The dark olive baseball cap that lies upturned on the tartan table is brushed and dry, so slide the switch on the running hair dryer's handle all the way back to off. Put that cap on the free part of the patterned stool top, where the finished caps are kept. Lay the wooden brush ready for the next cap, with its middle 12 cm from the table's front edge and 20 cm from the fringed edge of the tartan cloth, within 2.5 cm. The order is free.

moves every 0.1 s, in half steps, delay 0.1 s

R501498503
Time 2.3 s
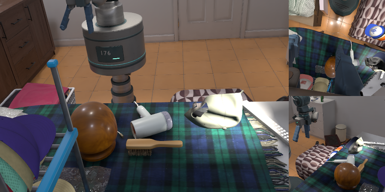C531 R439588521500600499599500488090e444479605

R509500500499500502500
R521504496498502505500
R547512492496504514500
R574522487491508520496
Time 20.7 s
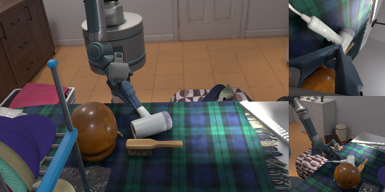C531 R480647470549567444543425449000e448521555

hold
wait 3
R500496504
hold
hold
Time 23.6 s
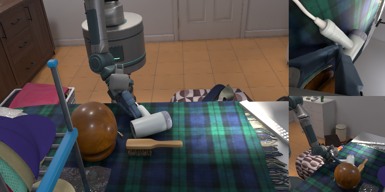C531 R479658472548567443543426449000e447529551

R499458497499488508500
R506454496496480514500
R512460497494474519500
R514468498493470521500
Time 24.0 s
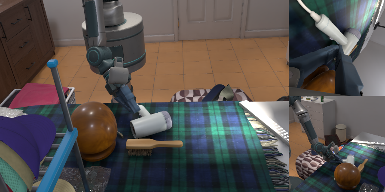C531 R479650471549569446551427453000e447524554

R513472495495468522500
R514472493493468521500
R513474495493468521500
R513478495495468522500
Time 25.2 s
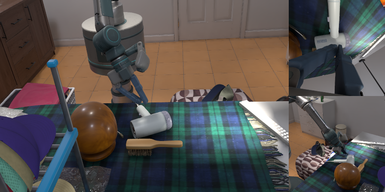C531 R488638464541585467591462514007e454520556

R507492484493468521509
R506494481493468521500
R506494481492468523506
R504498480494468524500
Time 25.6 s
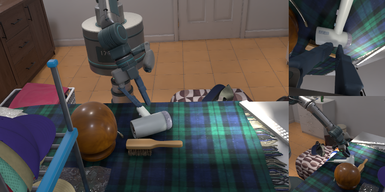C531 R489637460535589471591475534013e457523555

R504496480495468522506
R500498480493470521500
R501498478493470521506
R503498479492468523500
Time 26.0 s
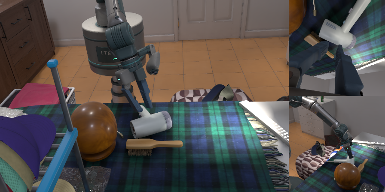C531 R490637455525593475582493557025e460528553

R501498478492468523506
R499496478493468521500
R498498479493468521505
R498500479492468523500
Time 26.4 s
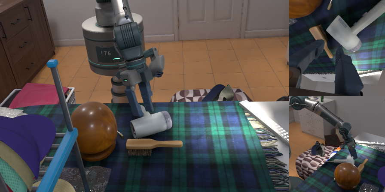C531 R491637450516595475566509575036e464534551

R500500480492468523506
R498502479493468521500
R496506479493470521506
R496508479492470523500
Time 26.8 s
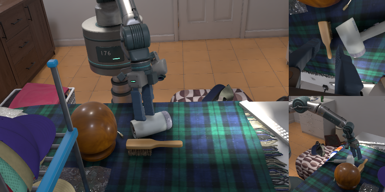C531 R491638445507596473544521587047e467540549

R497510481492468523505
R498512484493468521500
R497512483494472519500
R497508488494480515500
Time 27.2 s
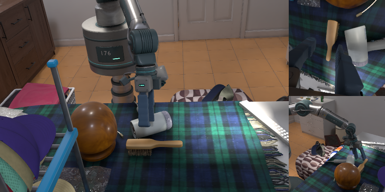C531 R491641440498595469519531593058e470547548

R496504494496488509500
hold
R499498502499498502503
hold
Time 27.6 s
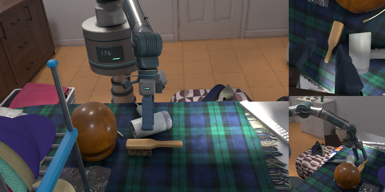C531 R490642438494594466507534594058e471550547

hold
hold
hold
hold
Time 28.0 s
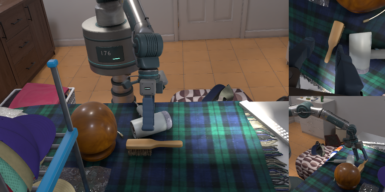C531 R491643438494594466506534594061e471550547

hold
hold
R496496505
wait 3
R497510503501502498497
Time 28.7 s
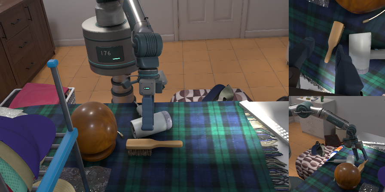C531 R490642438494594466507534594061e471549547

R493526501501504498496
R490550498503506499500
R492560494502506501500
R492560492
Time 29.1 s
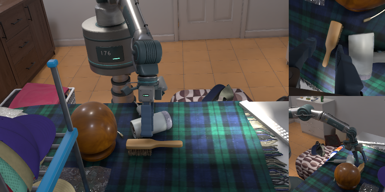C531 R489650437493594468510533594057e471555546

R493546490500502500500
R494528493
R496516498
R497502501
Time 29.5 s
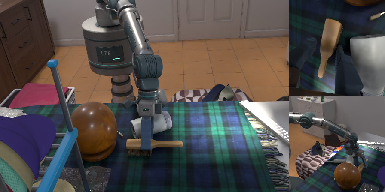C531 R488659435493595469511532594057e470570544

hold
hold
R498496505498500499463
hold
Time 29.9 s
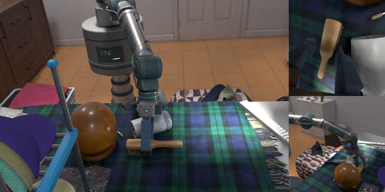C531 R488660435493595468511532594057e470571544

hold
R498498505
hold
hold
R502490505
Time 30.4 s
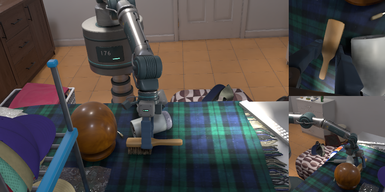C531 R488660435493594468511533594038e470570544

R506478507
R512454507
R516434509
R520424509
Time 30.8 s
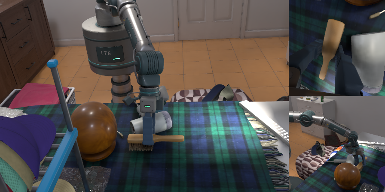C531 R490654435493594468511533594038e471566544

R522430510
R516448507
R508466506
R500484504
